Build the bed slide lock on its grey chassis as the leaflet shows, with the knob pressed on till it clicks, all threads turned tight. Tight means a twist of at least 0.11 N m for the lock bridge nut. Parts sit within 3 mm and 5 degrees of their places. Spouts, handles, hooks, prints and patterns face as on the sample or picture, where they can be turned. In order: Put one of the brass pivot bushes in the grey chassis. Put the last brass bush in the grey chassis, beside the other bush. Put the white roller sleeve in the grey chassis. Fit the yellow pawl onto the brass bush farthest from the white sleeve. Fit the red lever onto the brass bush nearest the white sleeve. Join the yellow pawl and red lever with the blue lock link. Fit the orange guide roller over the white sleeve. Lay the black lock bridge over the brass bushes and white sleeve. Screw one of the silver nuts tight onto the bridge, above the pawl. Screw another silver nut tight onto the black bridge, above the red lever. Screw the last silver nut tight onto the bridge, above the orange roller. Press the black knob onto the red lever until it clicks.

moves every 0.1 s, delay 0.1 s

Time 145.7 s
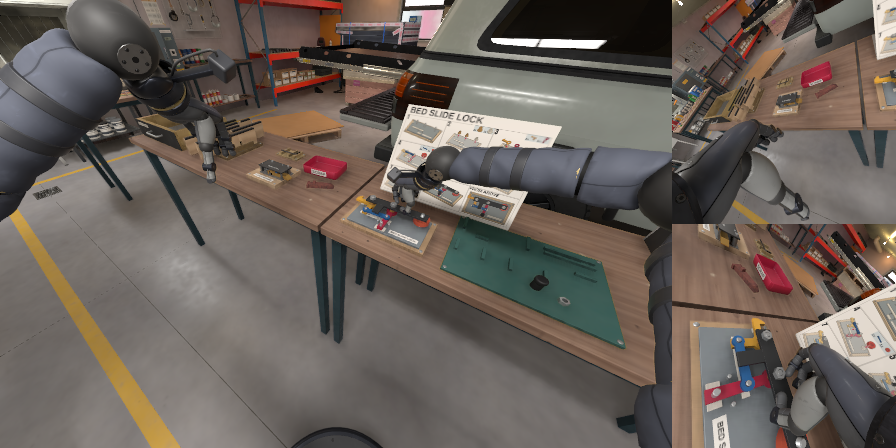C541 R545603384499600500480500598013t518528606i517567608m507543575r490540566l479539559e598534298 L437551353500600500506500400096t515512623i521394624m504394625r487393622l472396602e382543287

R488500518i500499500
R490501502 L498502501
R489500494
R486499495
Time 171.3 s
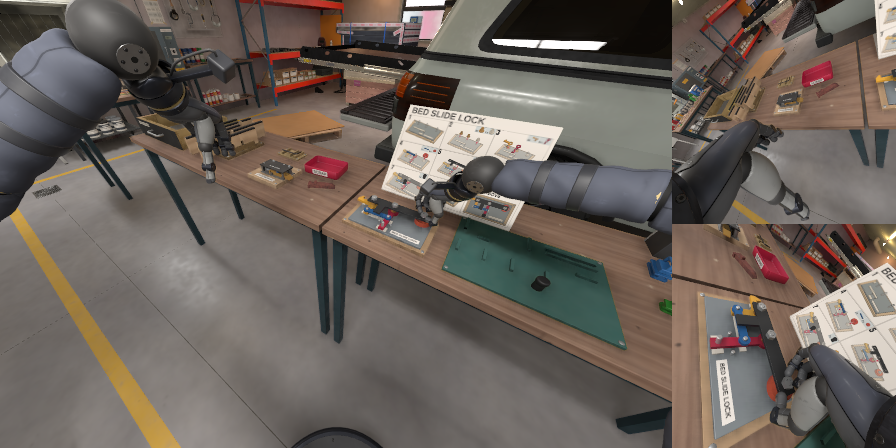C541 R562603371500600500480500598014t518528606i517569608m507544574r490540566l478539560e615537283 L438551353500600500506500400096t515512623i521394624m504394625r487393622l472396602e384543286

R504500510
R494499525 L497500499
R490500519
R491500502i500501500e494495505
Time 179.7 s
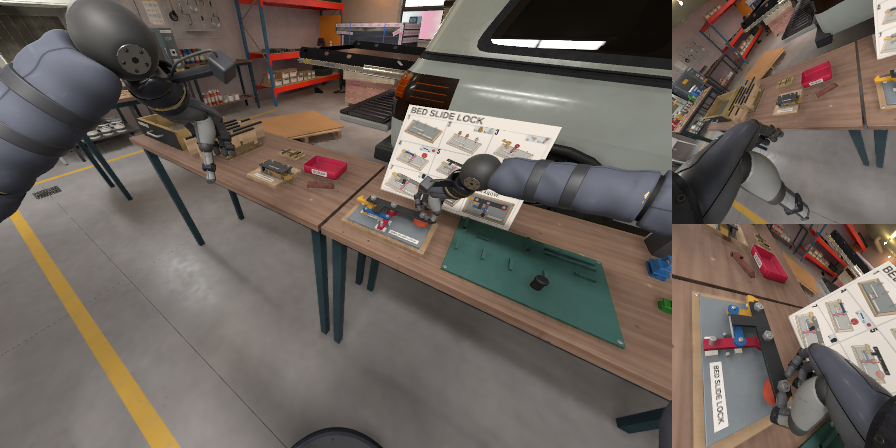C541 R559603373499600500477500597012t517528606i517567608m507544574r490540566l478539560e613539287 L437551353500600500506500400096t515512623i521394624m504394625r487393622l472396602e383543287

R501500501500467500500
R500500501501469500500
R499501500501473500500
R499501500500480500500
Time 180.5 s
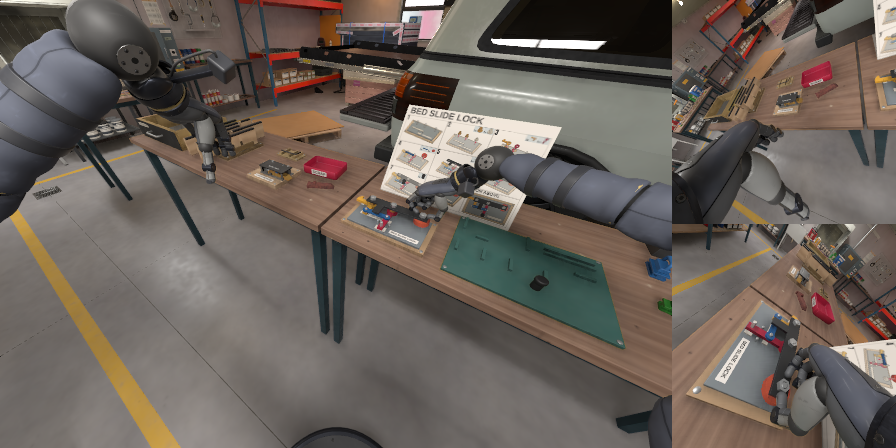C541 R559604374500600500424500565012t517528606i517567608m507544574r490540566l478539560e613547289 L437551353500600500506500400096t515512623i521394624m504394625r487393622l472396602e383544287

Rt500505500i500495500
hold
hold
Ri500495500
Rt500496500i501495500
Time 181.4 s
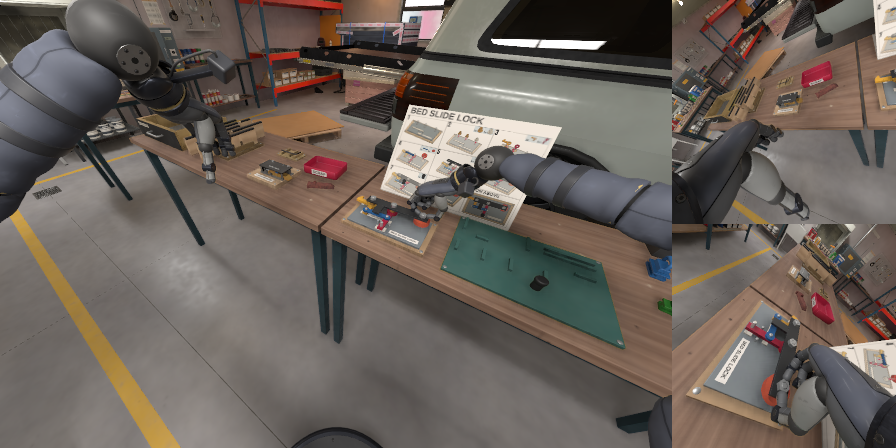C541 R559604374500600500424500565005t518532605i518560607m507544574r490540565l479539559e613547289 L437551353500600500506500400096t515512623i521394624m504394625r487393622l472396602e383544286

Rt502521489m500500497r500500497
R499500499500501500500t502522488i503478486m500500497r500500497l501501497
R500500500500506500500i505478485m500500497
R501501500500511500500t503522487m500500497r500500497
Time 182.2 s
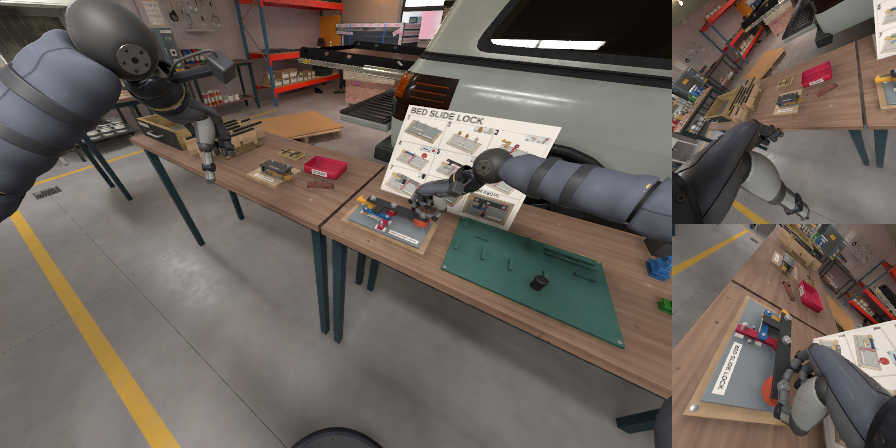C541 R559603374500600500441500581004t515533606i518560609m507544566r490540559l479540553e614542287 L437551353500600500506500400096t515512623i521394624m504394625r487393622l472396602e383543287

R501501500500507500500m500500497r500501498l500501498
hold
hold
R501501500500507500500t506522486m500501499r499502499l500501499
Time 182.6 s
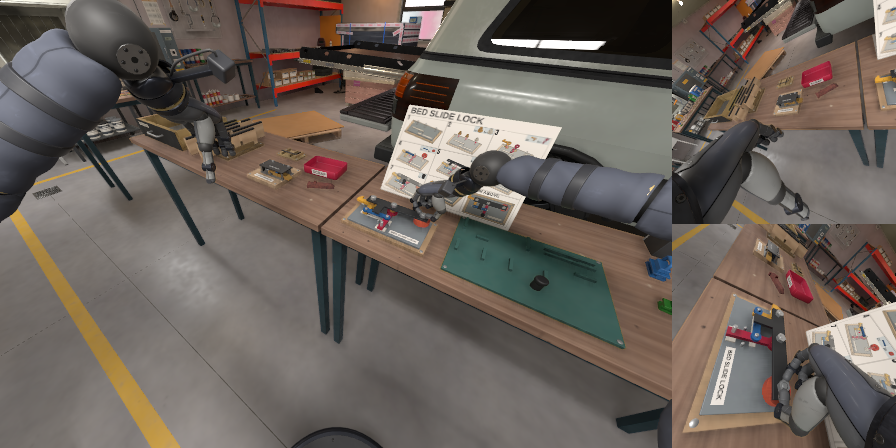C541 R559603374499600500448500586004t515533606i518560609m507544564r491541557l479541552e614541287 L437551353500600500506500400096t515512623i521394624m504394625r487393622l472396602e383543287

R501501500500513500500
R502501500500515500500
R502501500500513500500
R502501500500509500500
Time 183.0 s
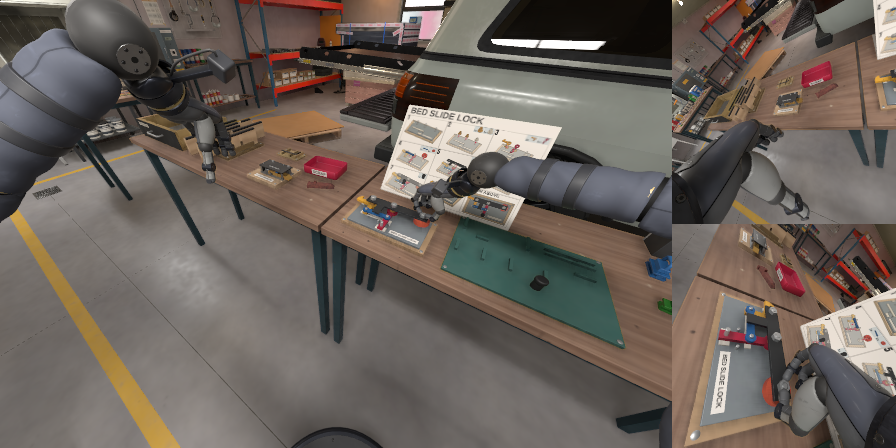C541 R559603374499600500463500593004t515533606i518560609m507545563r490542556l478541551e614539286 L437551353500600500506500400096t515512623i521394624m504394625r487393622l472396602e383543287

L501500500
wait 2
Rt504512494i502487493
R502499500t499500500i500499500
R502494500t500498500i500501500
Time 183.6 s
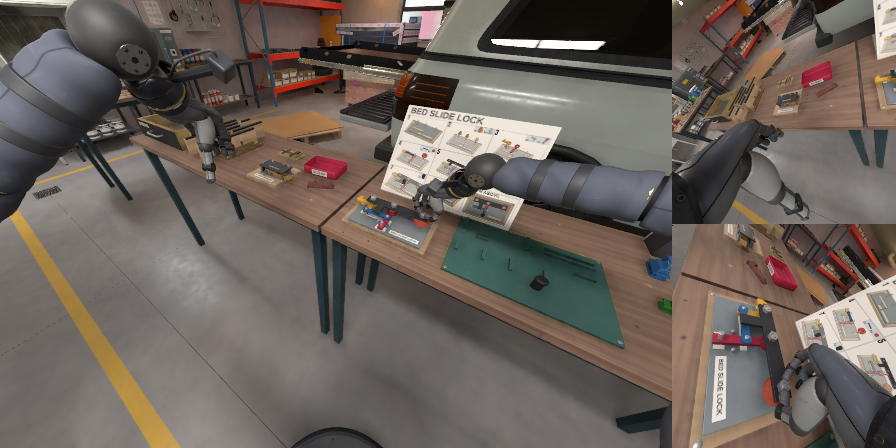C541 R559603374499600500467499594005t514533607i518561609m507545563r490542556l478542551e613539286 L437551353500600500506500400096t515512623i521394624m504394625r487393622l472396602e383544287

R502488500t500496501i500503500
R501482499t500495500i500504499e499491498
R500478498t500493501i499508499m500499503r500499502l500499502
R504476494t502496500i499506499m500499506r500499504l500499503
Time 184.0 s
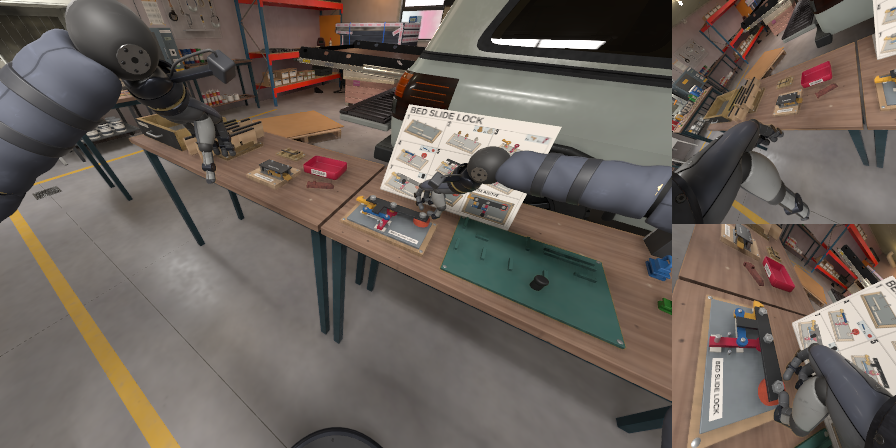C541 R560597373499600500468500595010t514529607i518564609m507545563r490542556l478541551e613536285 L437551353500600500506500400096t515512623i521394624m504394625r487393622l472396602e383543287

R510478490t502498500r500497505l501498506
R513484488t502500499i500501500m500500506r500499506l500500504
R511491489m499500506l500500502
R506497494r500501503l500500502
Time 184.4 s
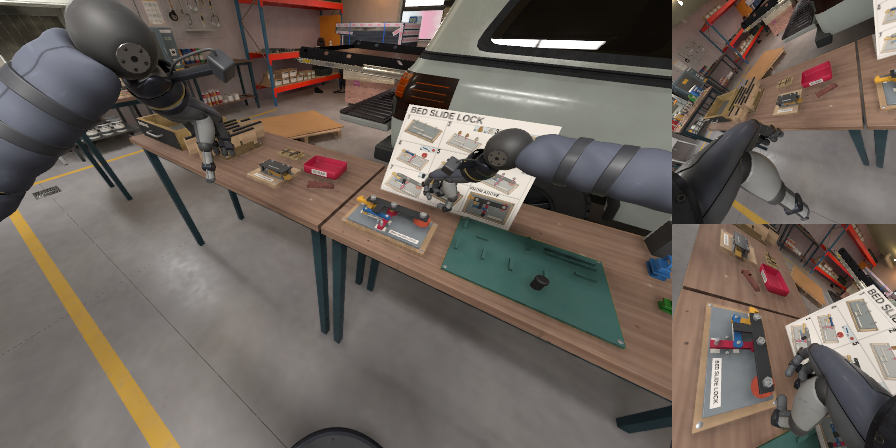C541 R564589369499600500468499595015t516526607i517569608m507544570r490540562l478540556e617535279 L437551353500600500506500400096t515512623i521394624m504394625r487393622l472396602e383543287

Rt501500500i500499500m500500503r500500502
Rr500500502
R500500500m500500501r500500502l501500502
hold
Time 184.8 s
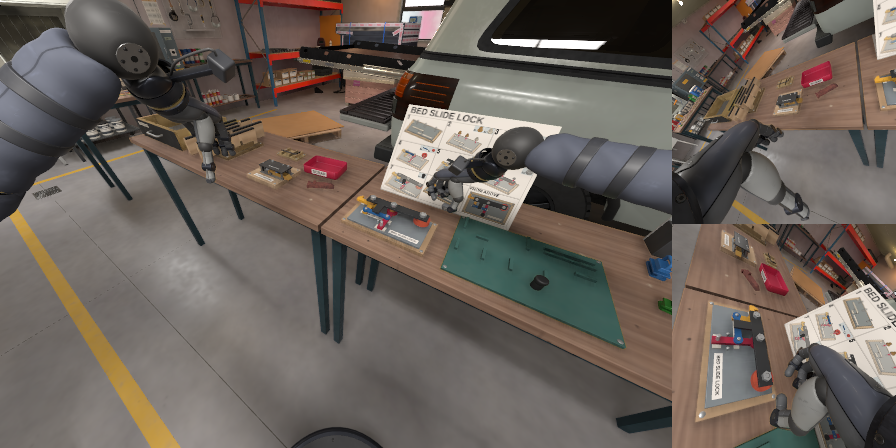C541 R565589368499600500468500595015t517526606i517568608m506544574r490540565l478540558e618535279 L437551353500600500506500400096t515512623i521394624m504394625r487393622l472396602e383543287

Rt501497504i500504505m500500504r500500501
Rt501488514i500516515m499505523
Rt500474518i502529517m499528544
Rt498467512i504531510m499552545
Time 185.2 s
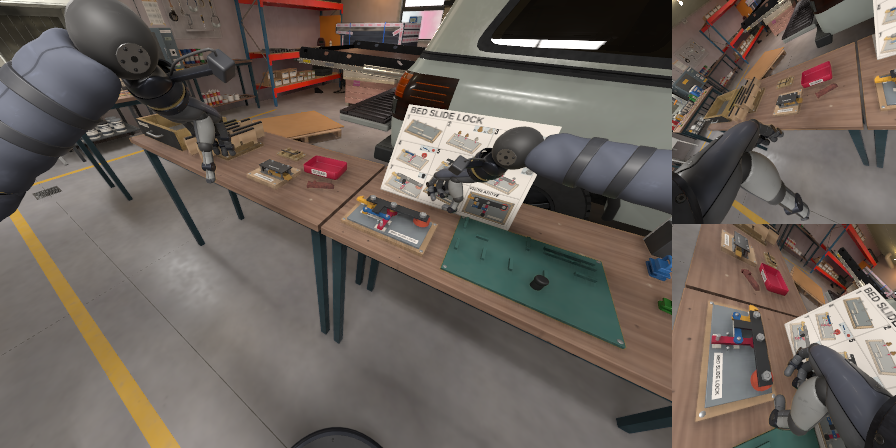C541 R565589368499600500468500595027t518519615i517578619m506544587r490540566l479540559e618535279 L437551353500600500506500400096t515512623i521394624m504394625r487393622l472396602e383543287

Rt498475504i505518502m501553528l500499500
Rt498487499i505508499m502539508
Rt499494498i503504499m501519500
Rt499497499
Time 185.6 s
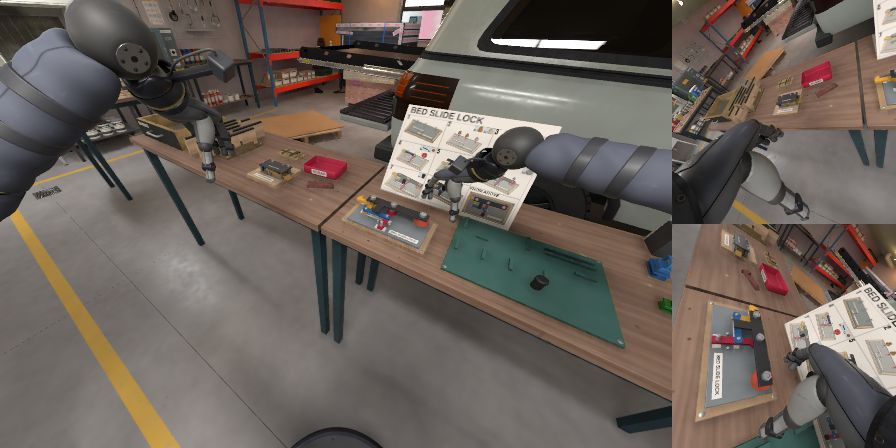C541 R565589368499600500468500595095t516491624i522603625m506598625r490540566l479539559e618535279 L437551353500600500506500400096t515512623i521394624m504394625r487393622l472396602e383543287

R500500499t499506501i501495501m500495500
R506501493500499500500t500516501i501485501m500487500
R514501486500498500500t500517501i500485501m500487500
R524502477500497500500t500513500i500489500m500487500
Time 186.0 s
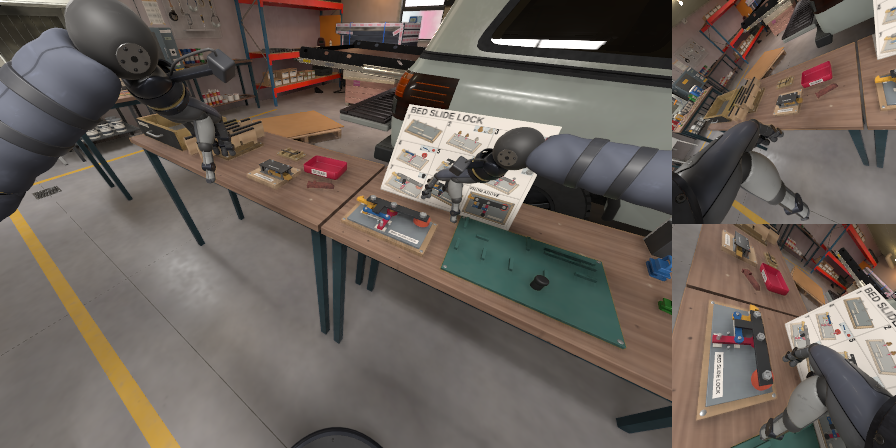C541 R566589367500600500467500595090t515495624i524599626m506600625r490540566l479539559e619536277 L437551353500600500506500400096t515512623i521394624m504394625r487393622l472396602e383543286

R531502469500495500500t500512500i500489500m500488500
R535503464500494500500t500508500i500490500m500488500
R537503462499493500500t500507500i500499500m500499500
R537504462499491500500t501518498i499494499m500494499r500500498l500501499
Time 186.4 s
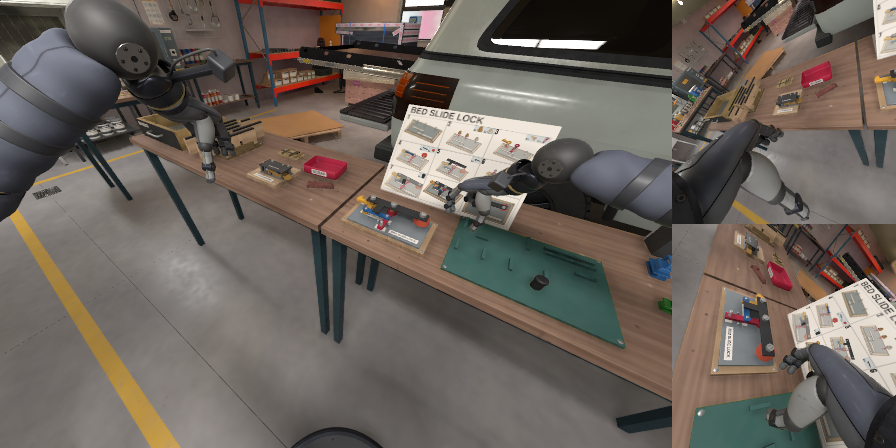C541 R580590353500600501460499592055t515512624i524582626m506582625r490540566l479539559e630545258 L437551353500600500506500400096t515512623i521394624m504394625r487393622l472396602e383543287

R537504463500491500500t500503500i500498500m500498500r500500499l501500500
R537504463500492500500t501513498i500490499m500490499r500500498l500500499
R537504462499492500500t499492501i501500500m500499501r500500501l500500501
R537504462499492500500i500501500l500500501
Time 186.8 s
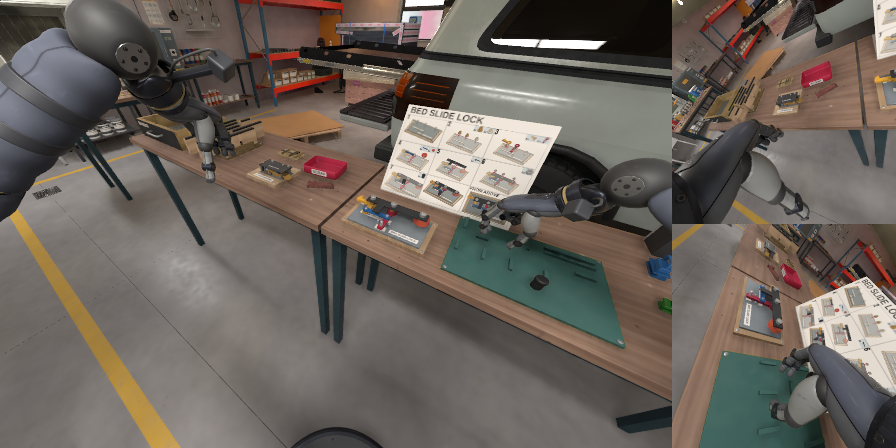C541 R596592336500600501449499586039t516523623i524577625m506577625r490540565l479539559e634557240 L437551353500600500506500400096t515512623i521394624m504394625r487393622l472396602e383543287

R536505464499493500500e499526467
R529509472499495500500m500502500
R520513480499497500500
R511515489
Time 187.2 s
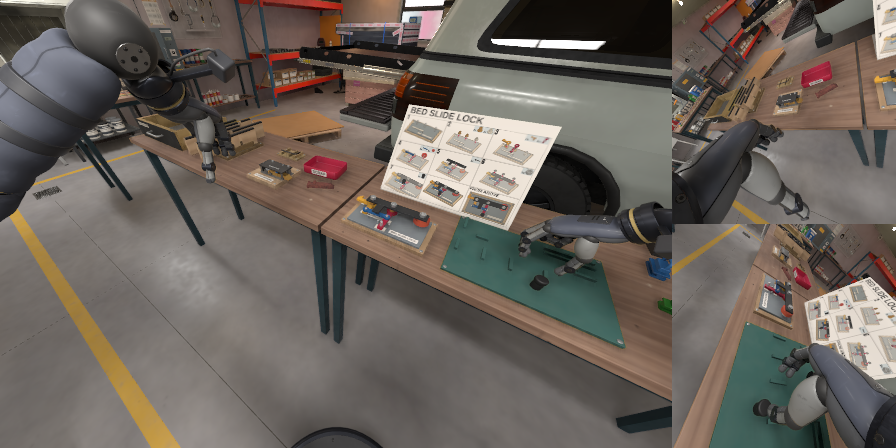C541 R610595323499600500441499581050t514515624i523579625m506580625r490540566l479539560e633566228 L437551353500600500506500400096t515512623i521394624m504394625r487393622l472396602e383543287

R504513496
R500508500
hold
hold
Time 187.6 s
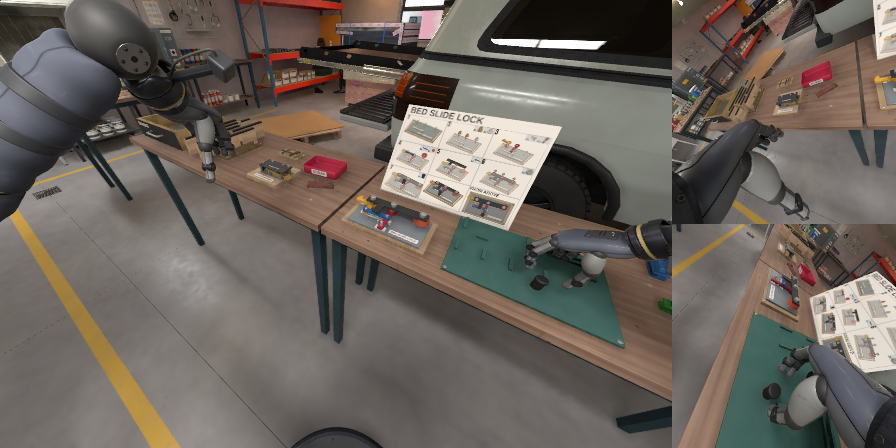C541 R612600321499600500441500581050t514514624i523579625m506580625r490540566l479539560e633567226 L437551353500600500506500400096t515512623i521394624m504394625r487393622l472396602e383543287

R500500500
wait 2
R500504500t501506500i500495500m500495500
R500508500
R500509500i500495500m500495500
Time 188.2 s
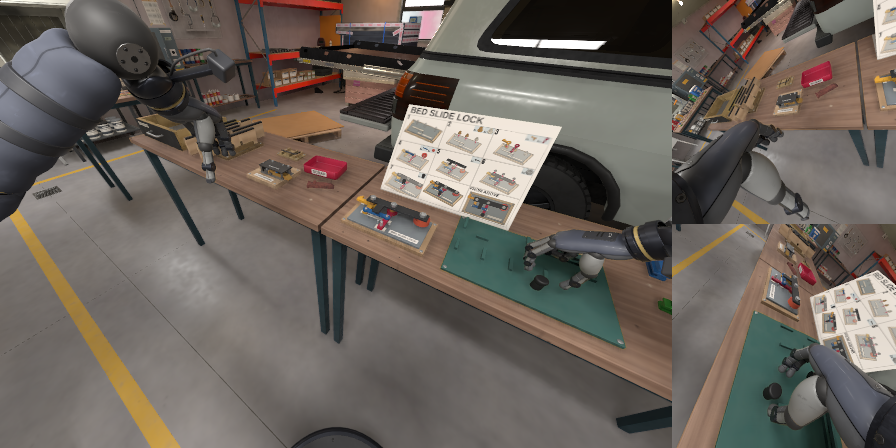C541 R612602321499600499441500581043t515518625i523576625m506577625r490540566l479539560e633567226 L437551353500600500506500400096t515512623i521394624m504394625r487393622l472396602e383543287

R500509500t500505500i500495500m500495500
R500507500t500504500i500495500m500495500
R500505499t500504500i500495500m500495500
Rt500504500i500495500m500495500
